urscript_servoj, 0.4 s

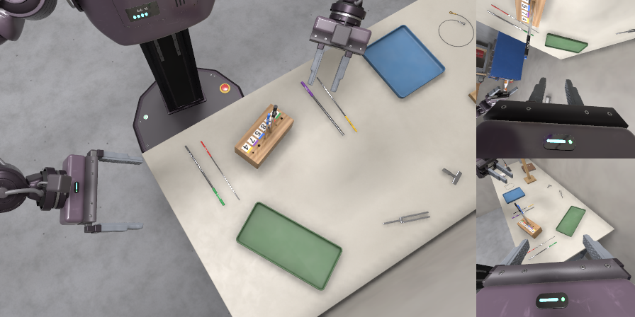R joints 54 71 -33 114 -67 27 -112, 480 -167 315, 23 77 -59, 95 -31 -4, 110. L joints -33 50 60 142 -72 11 -103, 393 263 283, 64 -56 -54, 65 76 -2, 38. Torso joints 704. Camera 680 -36 980, -27 10 -96, 37 93 -1
servoj([0.9382, 1.2321, -0.5829, 1.9898, -1.1717, 0.4684, -1.9488]) # right
rq_move(0) # right
servoj([-0.5789, 0.8747, 1.0496, 2.4868, -1.2500, 0.1935, -1.7967]) # left
rq_move(166) # left
set_torso([0.704])

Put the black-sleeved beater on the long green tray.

servoj([0.9404, 1.2295, -0.5842, 1.9879, -1.1734, 0.4672, -1.9489]) # right
servoj([-0.7139, 0.9136, 0.9678, 2.4902, -1.2221, 0.2536, -2.0164]) # left
rq_move(176) # left
